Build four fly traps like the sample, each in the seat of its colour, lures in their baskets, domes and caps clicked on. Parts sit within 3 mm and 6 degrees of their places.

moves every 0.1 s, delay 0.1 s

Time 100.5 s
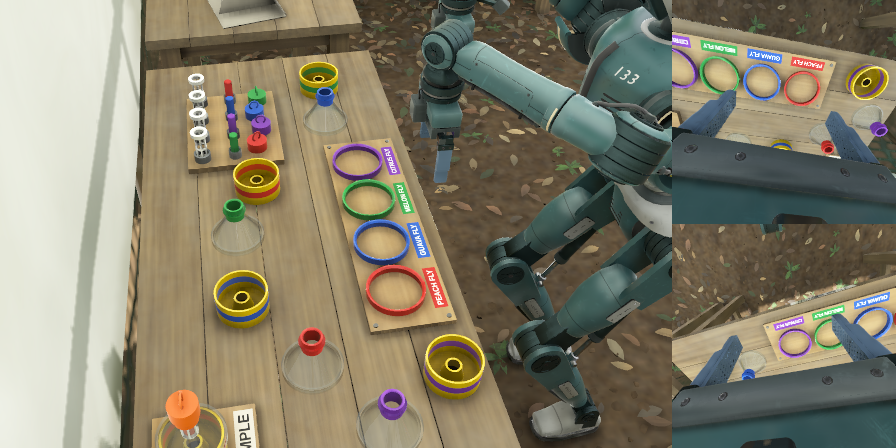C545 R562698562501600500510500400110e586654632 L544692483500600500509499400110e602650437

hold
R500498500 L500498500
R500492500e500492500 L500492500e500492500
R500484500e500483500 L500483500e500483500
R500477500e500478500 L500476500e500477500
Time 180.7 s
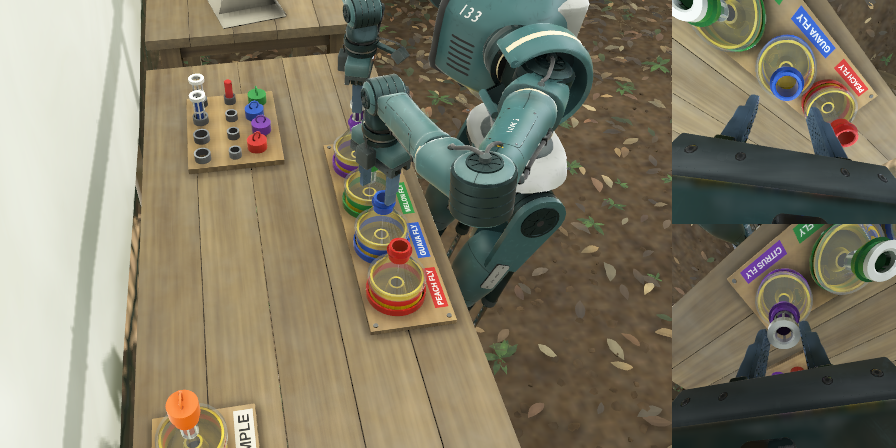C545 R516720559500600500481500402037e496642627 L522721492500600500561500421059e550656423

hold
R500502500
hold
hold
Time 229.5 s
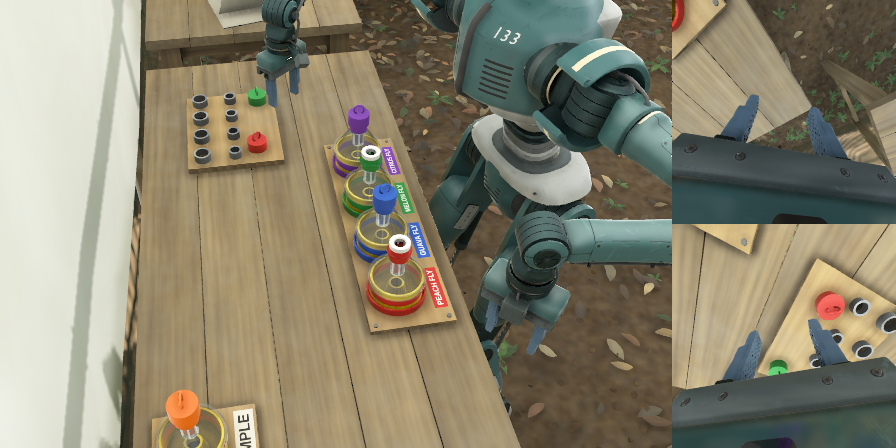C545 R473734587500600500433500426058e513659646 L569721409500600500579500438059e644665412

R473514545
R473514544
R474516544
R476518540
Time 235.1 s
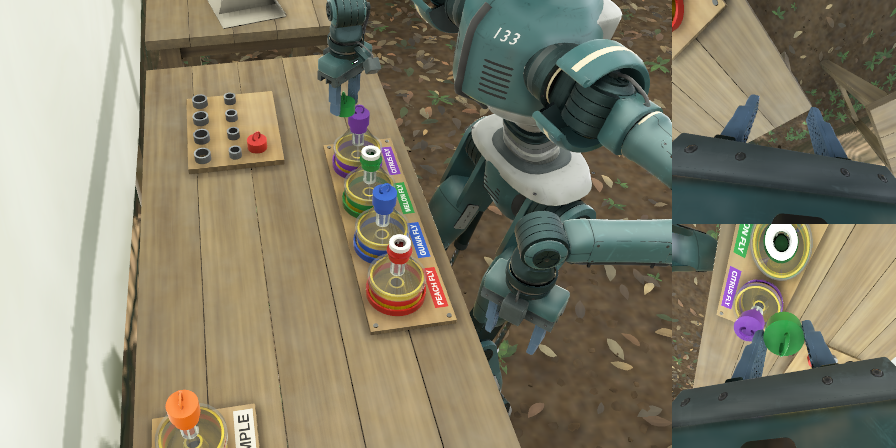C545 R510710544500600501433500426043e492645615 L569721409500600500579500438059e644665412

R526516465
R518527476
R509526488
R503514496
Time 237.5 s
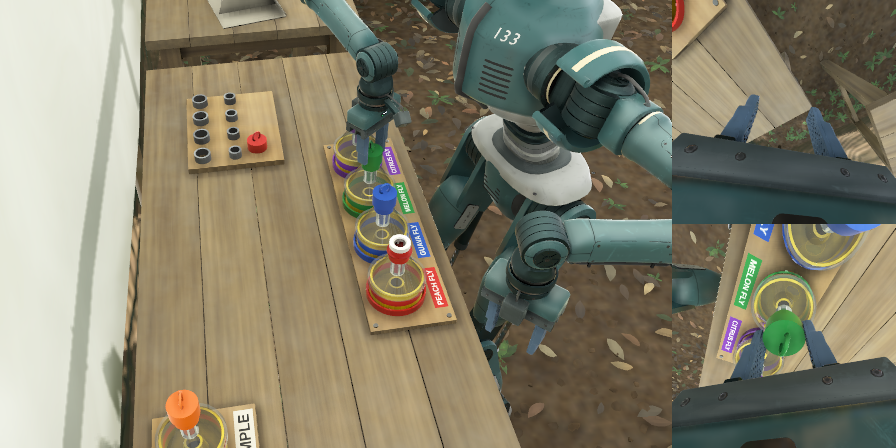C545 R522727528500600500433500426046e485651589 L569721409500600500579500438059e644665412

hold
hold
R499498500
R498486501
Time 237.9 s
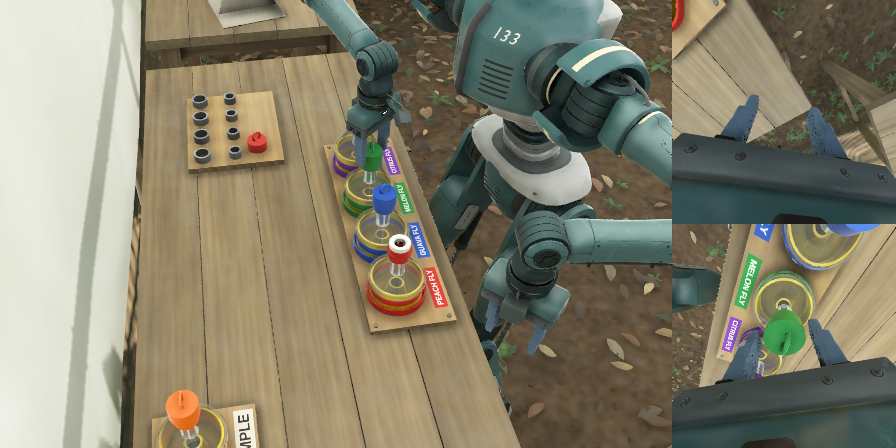C545 R522727528500600500433500426058e485651589 L569721409500600500579500438059e644665412

R495475504500499500500
R479479515500497500500
R462491526500494500500
R453504532500493500500e510506553
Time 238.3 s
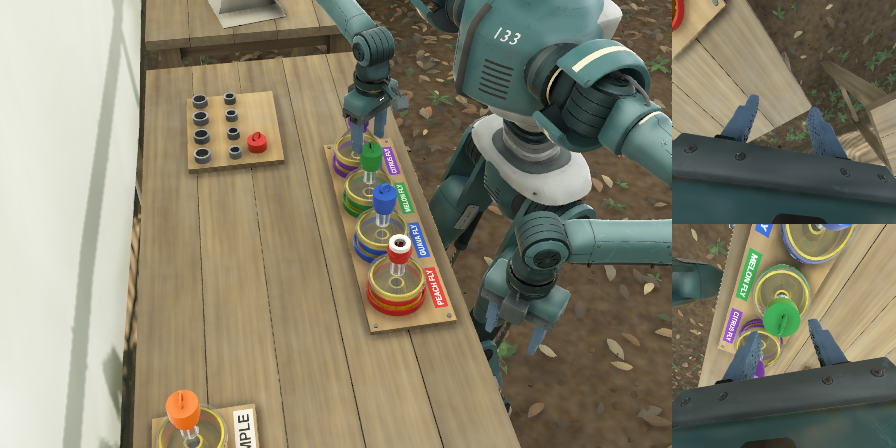C545 R518720530500600500434500425058e486647596 L569721409500600500579500438059e644665412

R452512533500492500500e512509548
R453516532501492500500
R455518532501493500500
R455521532501493501500
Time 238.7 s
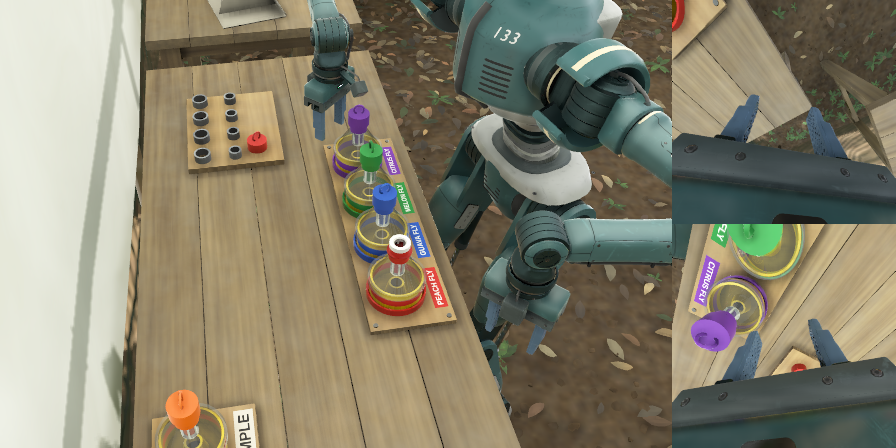C545 R496724546501600500444500417058e493653620 L569721409500600500579500438059e644665412

R455522531500492501500
R455522530500492501500
R456523530501492500500
R456524530501492500500e504507507
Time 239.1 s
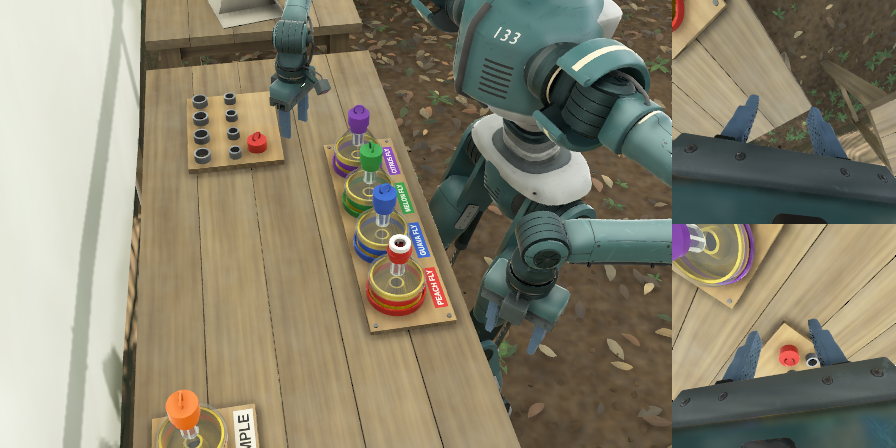C545 R480732557500600500452500412058e497657627 L569721409500600500579500438059e644665412

R458525529500493500500e501506502
R464525525500494501500
R471524520500494501500
R483515511
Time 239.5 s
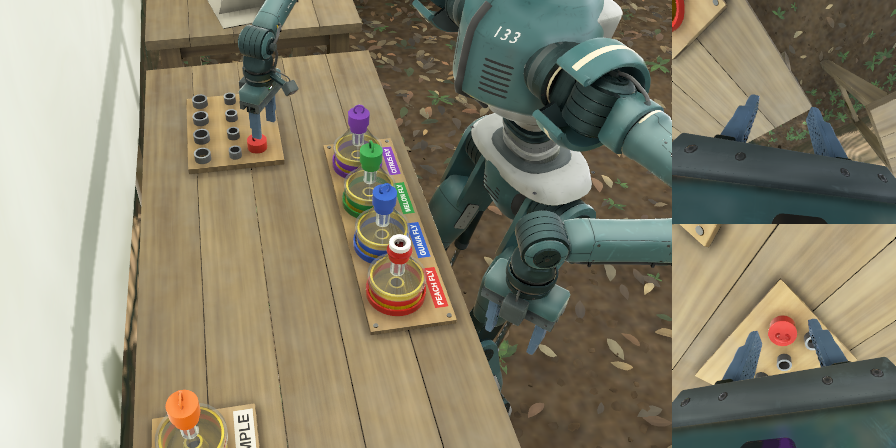C545 R462743570501600500461500408058e498660629 L569721409500600500579500438059e644665412

hold
hold
hold
R500500500
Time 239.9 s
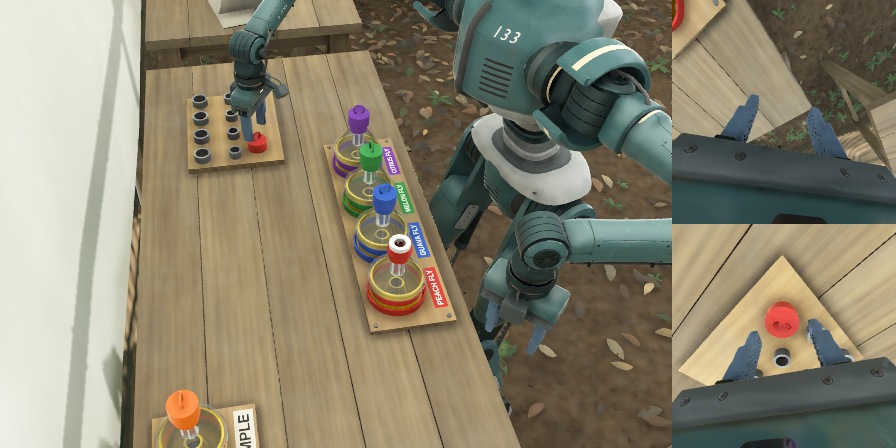C545 R458747572500600500464500407058e497662628 L569721409500600500579500438059e644665412

hold
hold
R501501500
hold
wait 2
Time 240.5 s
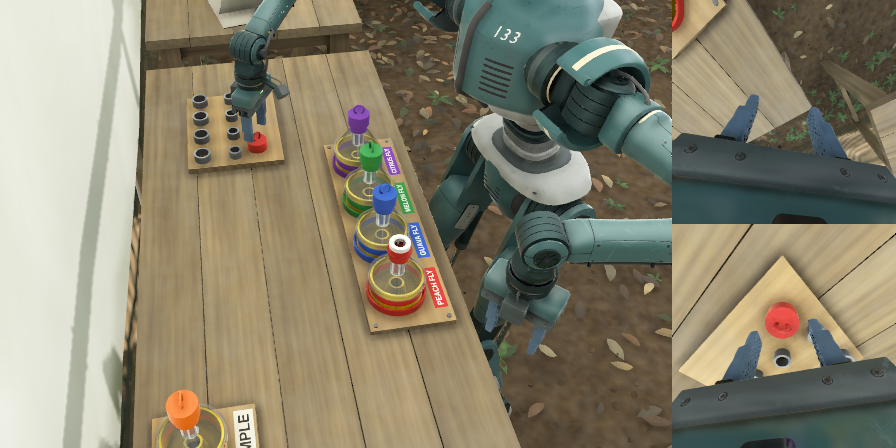C545 R458747572500600500464500407058e497662628 L569721409500600500579500438059e644665412

R500509500
R500519500
R500524501
R500522501
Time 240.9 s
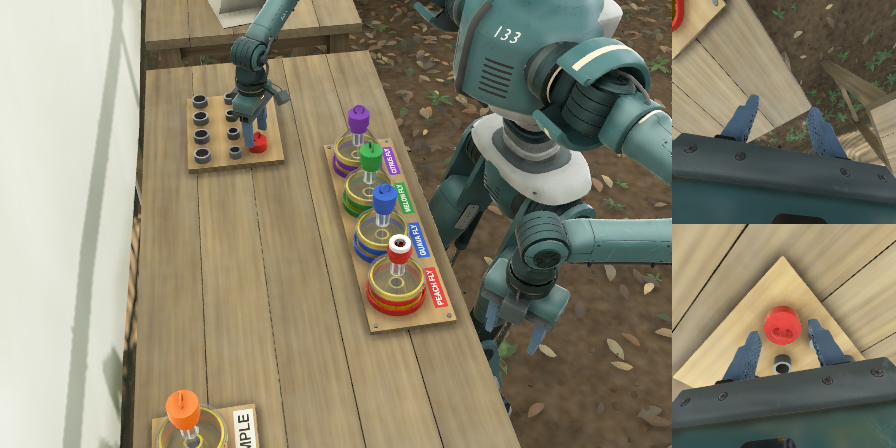C545 R458752573500600500464500407058e497663627 L569721409500600500579500438059e644665412

R501514500
R500505500
hold
hold
R500500500500500500482
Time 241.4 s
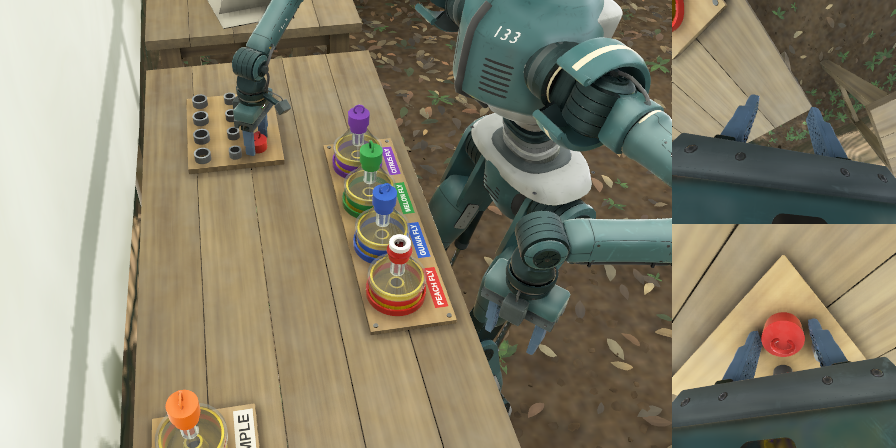C545 R458757573500600500464500407058e496666626 L569721409500600500579500438059e644665412

hold
hold
hold
R501498499
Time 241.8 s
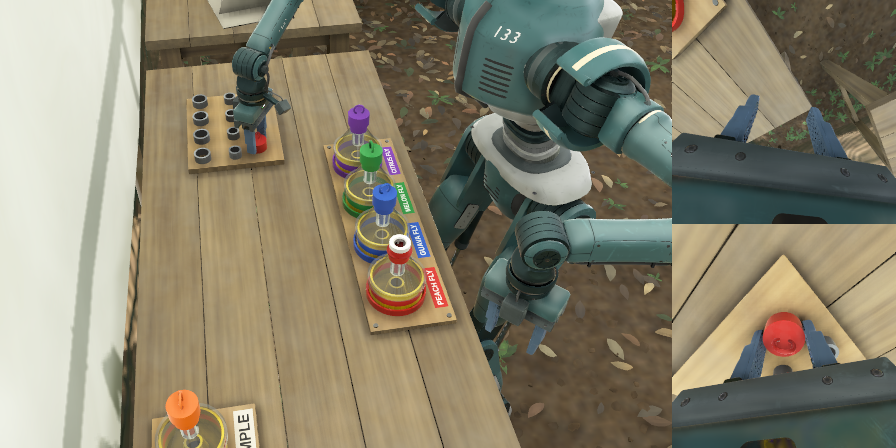C545 R458757573500600500464500407044e496666626 L569721409500600500579500438059e644665412

R506491492
R512482483500500500495
R519476472
R524473464e493488487 Le500500499
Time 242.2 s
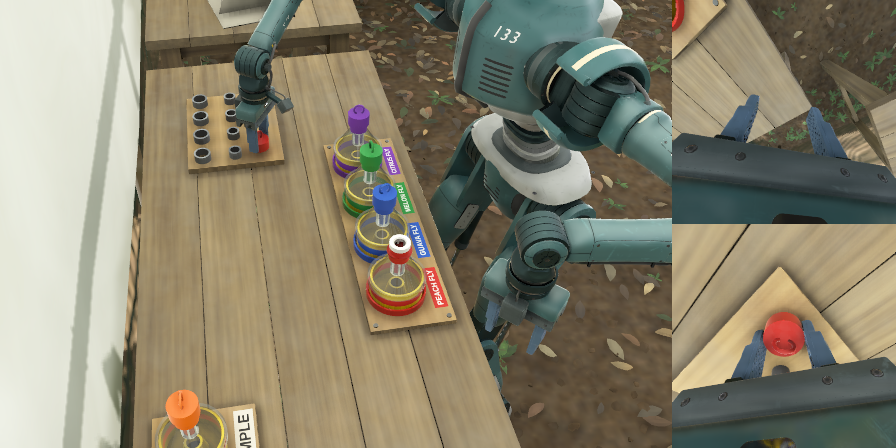C545 R461754569500600500464500407044e496664626 L569721409500600500579500438059e644665412

R527473460e491486483
R529474459
R529475459
R529477459
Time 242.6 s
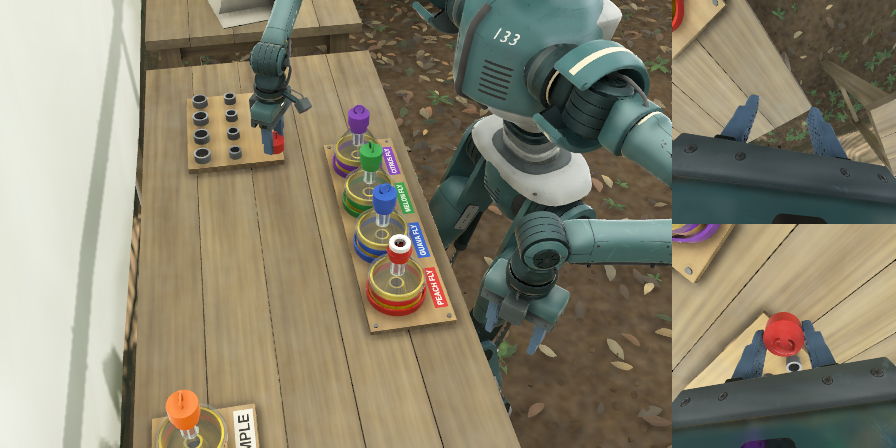C545 R472742553500600500464500407043e492659619 L569721409500600500579500438059e644665412

R529477458
R529478458
R529479458e492486463
R529479458
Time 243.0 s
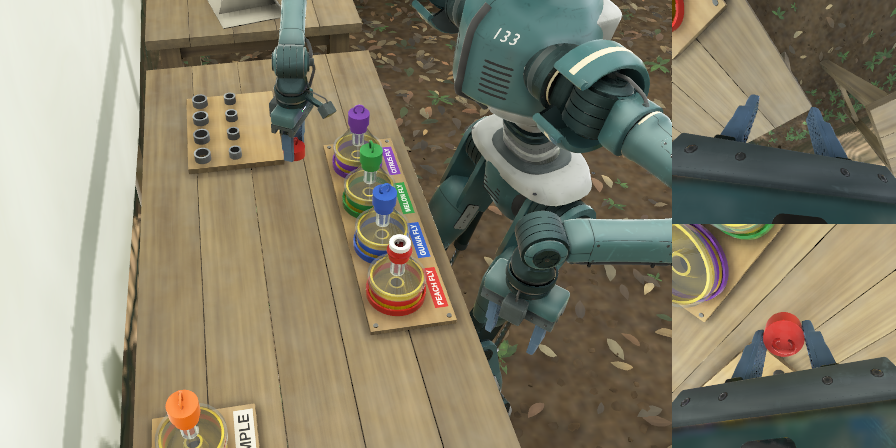C545 R483732535500600501464500407043e488655606 L569721409500600500579500438059e644665412

R530480457
R530481457
R530481458
R530482457499500500500
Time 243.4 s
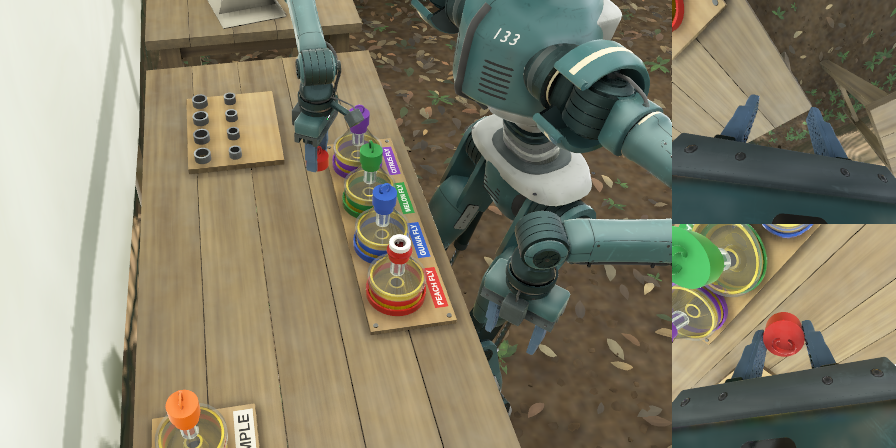C545 R496724517500600501464501407043e485650588 L569721409500600500579500438059e644665412

R531483457
R531484456e510491454
R531485456e513491454
R531487456e516494454
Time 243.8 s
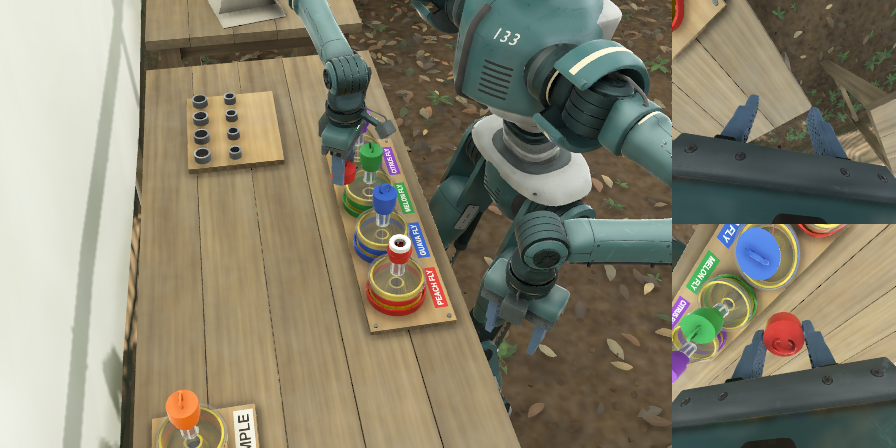C545 R508716499500600501464500407043e488647569 L569721409500600500579500438059e644665412

R531490456e519497455
R531493456499500499500e522500456
R531499456e525503457
R530506458
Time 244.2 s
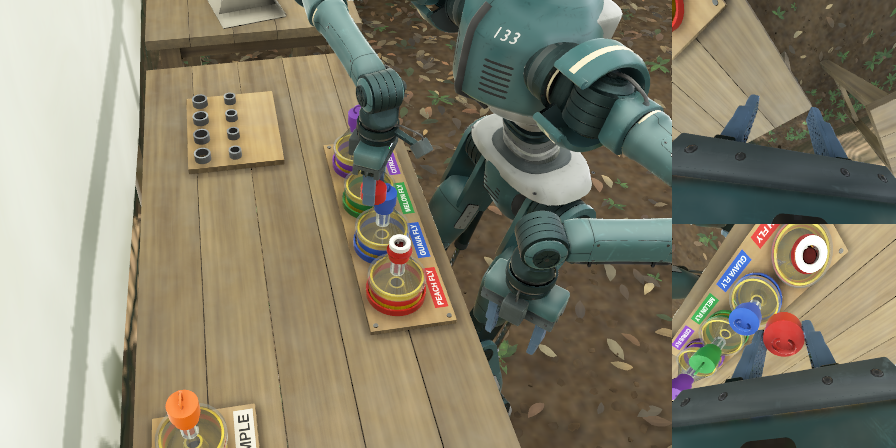C545 R521712480500600501464501407043e496645549 L569721409500600500579500438059e644665412

R524518467
R515526479
R506519490
hold
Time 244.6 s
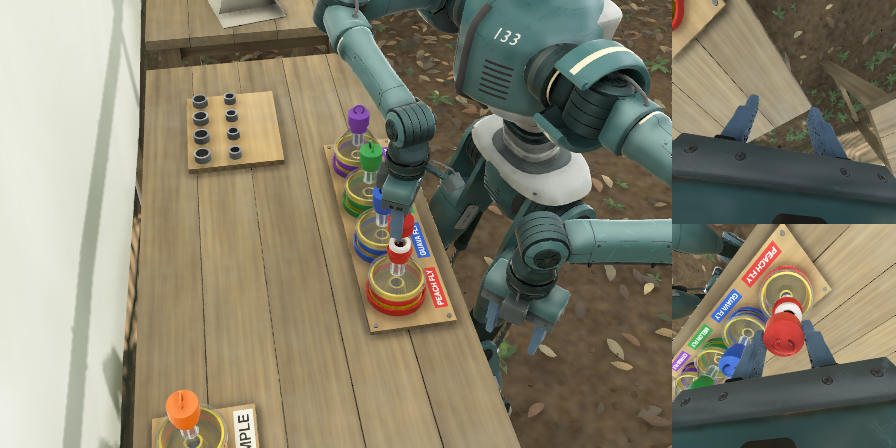C545 R531718465500600500464501407043e505650534 L569721409500600500579500438059e644665412

hold
hold
hold
R499505499500500500490
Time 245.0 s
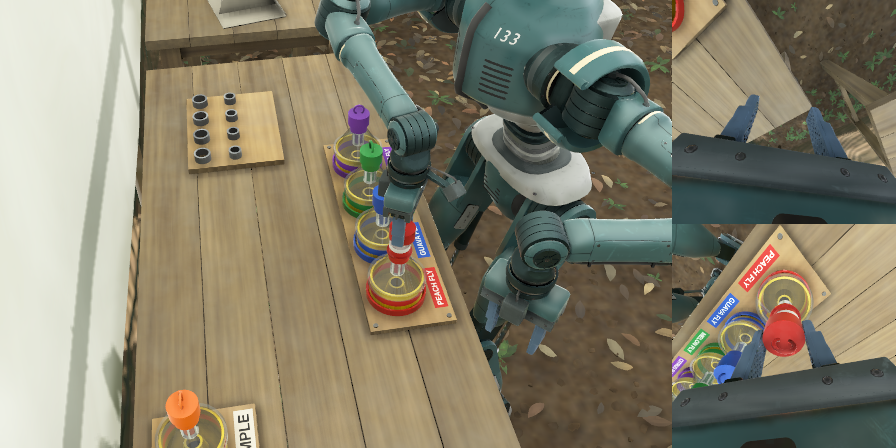C545 R531720464500600500464500407045e505651533 L569721409500600500579500438059e644665412

R499511499
R499517499
R499520500
R500519500
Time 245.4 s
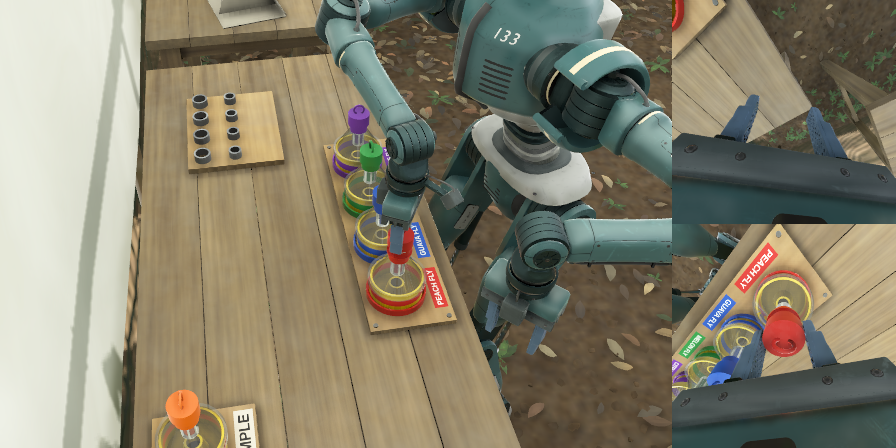C545 R531725464500600500464500407045e506653533 L569721409500600500579500438059e644665412

R500514500
R500511500
R500514500
hold
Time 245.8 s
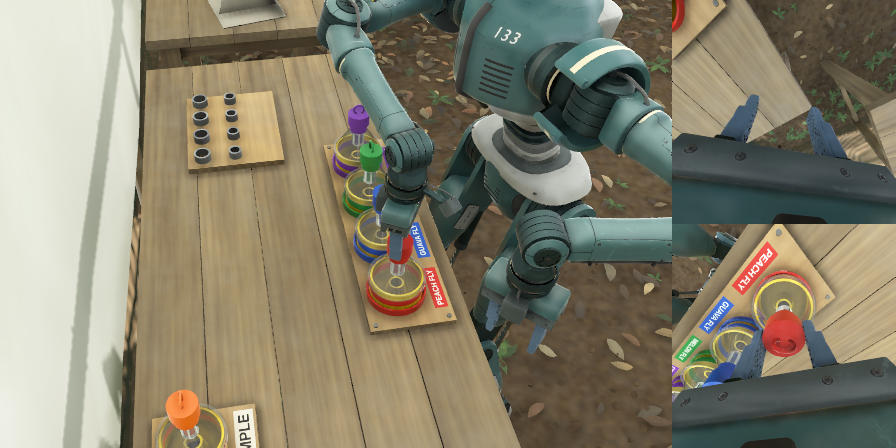C545 R531728464501600500464500407045e506656532 L569720410500600500579500438059e644665412

R500513500
R500506500
R500499500
hold
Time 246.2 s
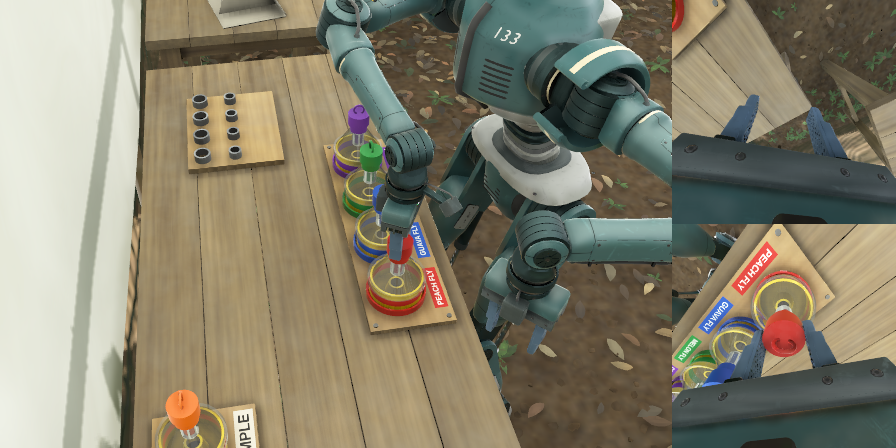C545 R531728464501600500464500407045e506656532 L569721409500600500579500438059e644665412

R501499500
hold
hold
hold
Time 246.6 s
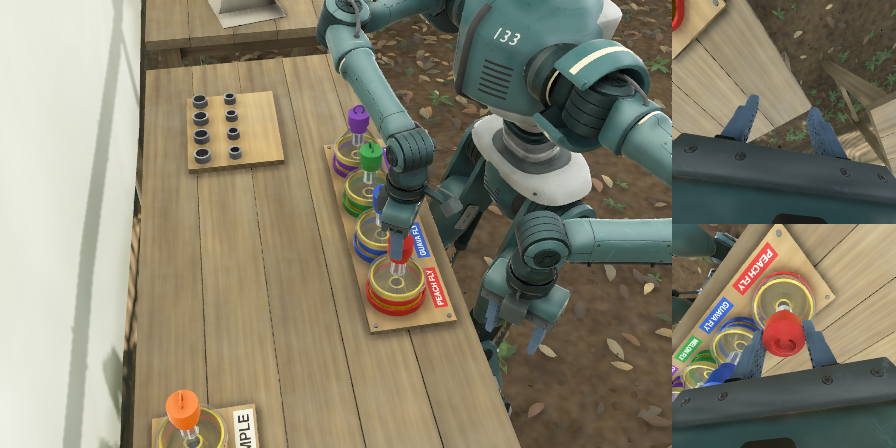C545 R531728464500600500464500407045e506656532 L569721409500600500579500438059e644665412

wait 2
R500499500500500500540
R500498500500500500540
R500498500500500500540
R499497501500500500540
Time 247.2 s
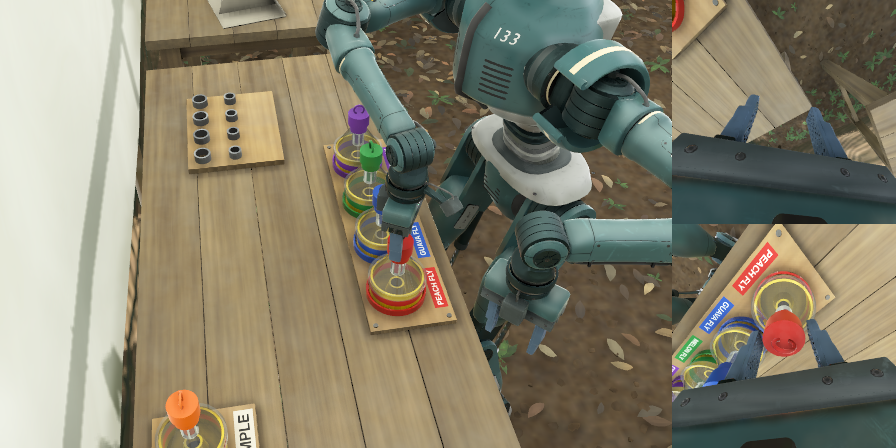C545 R531727464500600500464500407058e506655532 L569721409500600500579500438059e644665412

R498488504500500500540
R495477510500500500534
R489469522
R484467534
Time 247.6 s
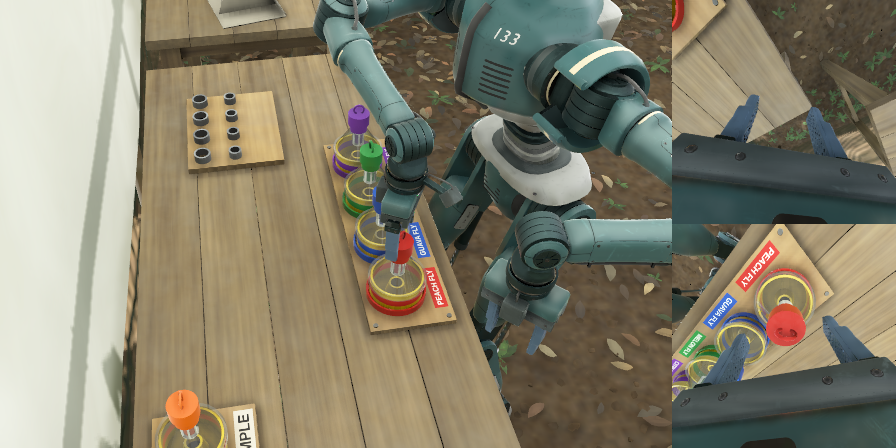C545 R530722466500600500464500407094e504652535 L569721409500600500579500438059e644665412

R480472542
R477477546
R476482549
R476486550
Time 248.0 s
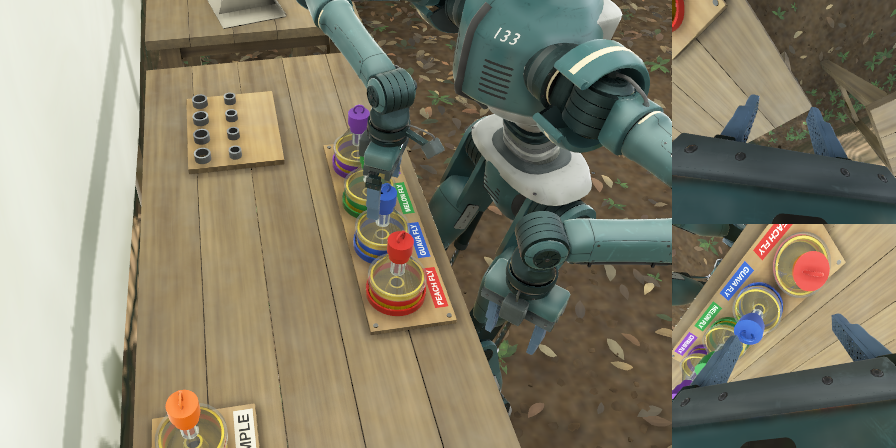C545 R521709485500600499464499407110e492643557 L569721409500600500579500438059e644665412

R476490551e486491552
R475492551501500500500
R475495551
R476497550
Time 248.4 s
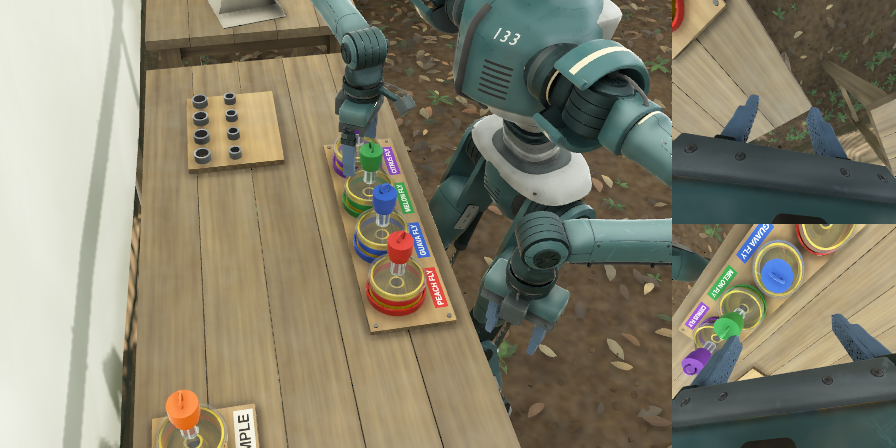C545 R513705504500600499464499407110e488641575 L569721409500600500579500438059e644665412

R478502546
R482505538
R489505522
hold
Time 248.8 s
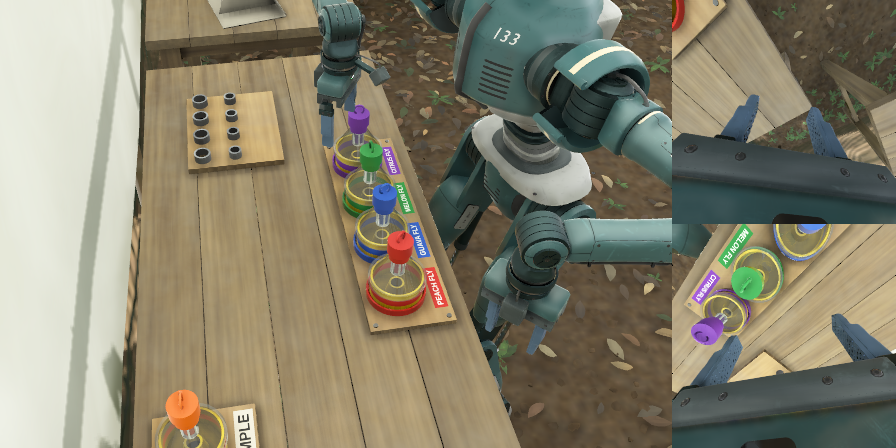C545 R504705524501600499464499407110e488643596 L569721409500600500579500438059e644665412

hold
hold
hold
hold
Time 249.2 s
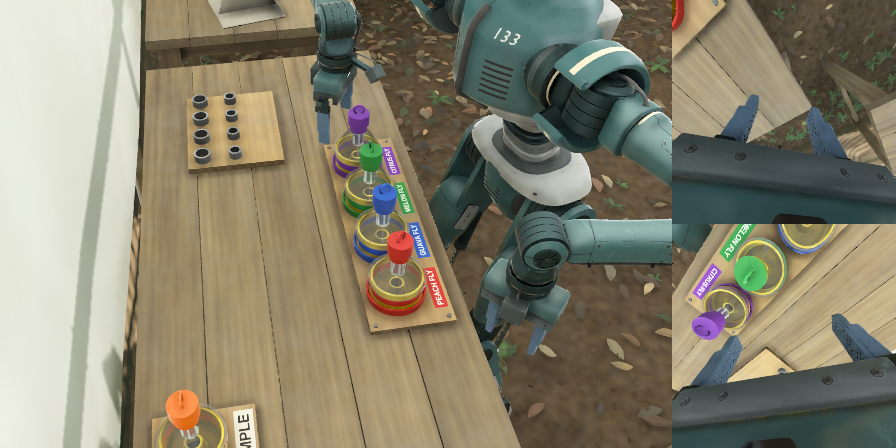C545 R503706525501600500464500407110e488644598 L569721409500600500579500438059e644665412

R500500500
hold
hold
hold
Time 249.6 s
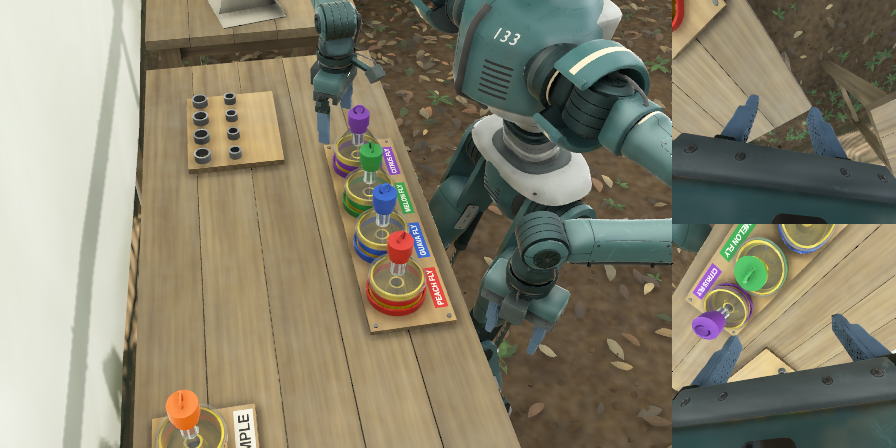C545 R503706525501600500464500407110e488644598 L569721409500600500579500438059e644665412

hold
hold
hold
hold
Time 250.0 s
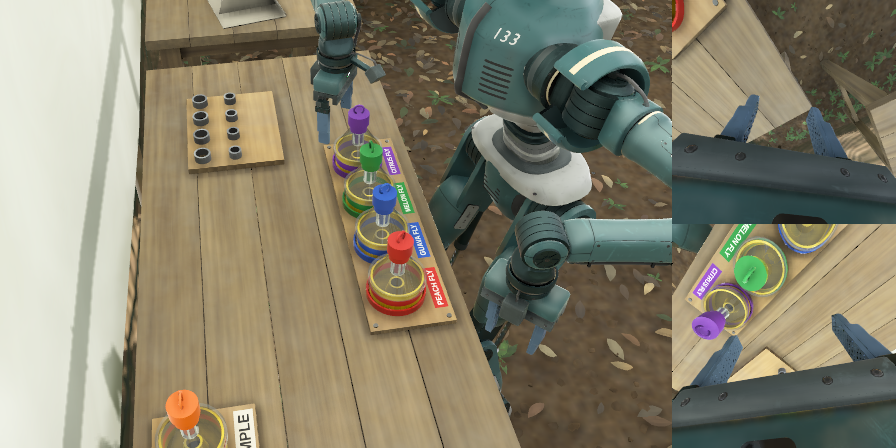C545 R503706525500600500464500407110e488644598 L569721409500600500579500438059e644665412

done
